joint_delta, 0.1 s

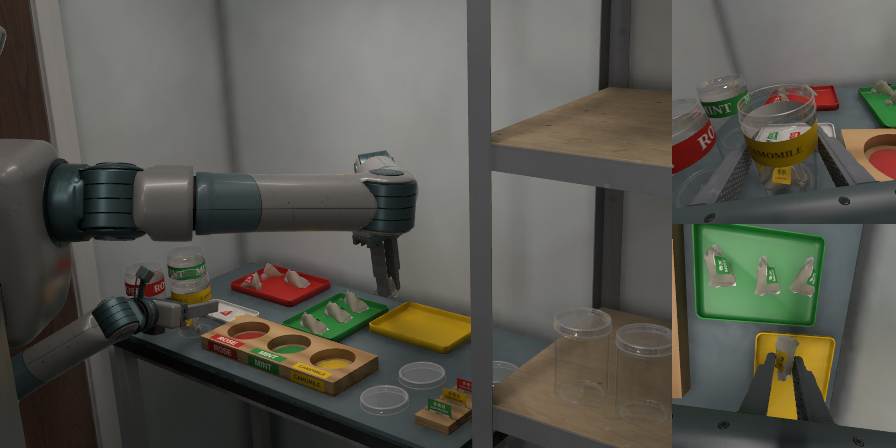R joints 66 74 -73 88 79 -81 -39, 565 -617 106, 7 -6 -100, 80 -60 9, 24. L joints 12 -5 -60 103 -42 -56 -132, 562 -202 72, 90 -34 -27, -36 -93 0, 79. Torso joints 778. Base. Camera -1295 -772 871, 94 13 -32, 12 -99 -6

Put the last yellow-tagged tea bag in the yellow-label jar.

R514473507608496446627499 L500500500500501500499486 B500500500
